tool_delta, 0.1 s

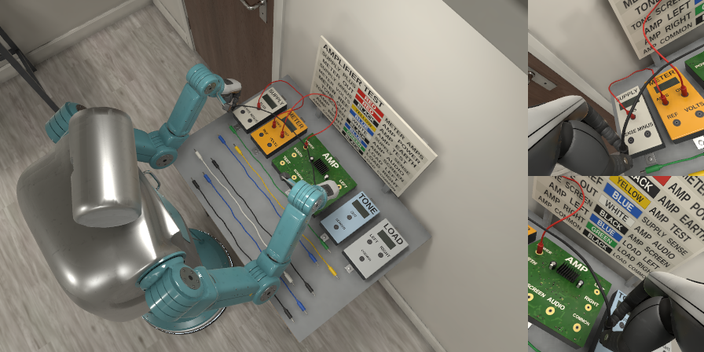R 159 1175 383, -13 99 -1, 87 12 48, 1, tips 15 36 123, 16 59 125, 7 44 64. L -106 1175 696, -5 98 -18, -57 -18 -80, 1, tips 16 -35 124, 16 -58 126, 7 -44 65. Base. Camera 1348, 0 93 36, 100 0 0

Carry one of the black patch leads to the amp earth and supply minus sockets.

R535518499502517501499t501505499i501494498m500500500 L506485496497518497499t501495498i501507498m500500500 B500500500
